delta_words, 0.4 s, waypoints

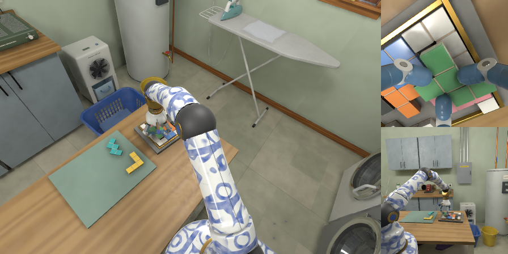R -84 759 544, 0 100 -2, -95 1 31, 29, tips 0 -23 132, 21 11 133, -19 10 133. Base. Camera 805, 8 79 61, 100 -9 0

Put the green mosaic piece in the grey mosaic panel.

R right 6 down 3 away 7 ccw 2 close 15t500504498i491495495m508497495
